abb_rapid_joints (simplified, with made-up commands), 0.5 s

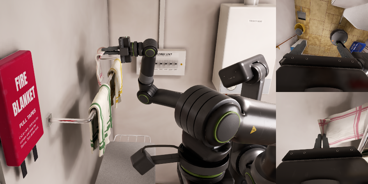R joints 77 45 110 26 -100 -66, 605 -330 1508, 99 -11 -8, -8 1 -100, 4. L joints -15 146 48 146 -110 -27, 395 564 1434, 0 0 -100, 0 -100 0, 110. Torso joints 749. Camera 498 871 1805, -4 -92 -38, -100 4 0
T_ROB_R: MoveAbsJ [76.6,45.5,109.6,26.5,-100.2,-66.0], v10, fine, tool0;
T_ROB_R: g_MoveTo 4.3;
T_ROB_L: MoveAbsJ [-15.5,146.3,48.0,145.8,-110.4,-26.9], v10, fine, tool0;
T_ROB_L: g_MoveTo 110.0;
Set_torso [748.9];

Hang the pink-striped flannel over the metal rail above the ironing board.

T_ROB_R: MoveAbsJ [63.7,50.7,125.9,29.9,-101.1,-55.4], v200, fine, tool0;
T_ROB_R: g_MoveTo 0.0;
T_ROB_L: MoveAbsJ [-15.4,146.3,48.1,145.7,-110.3,-26.8], v10, fine, tool0;
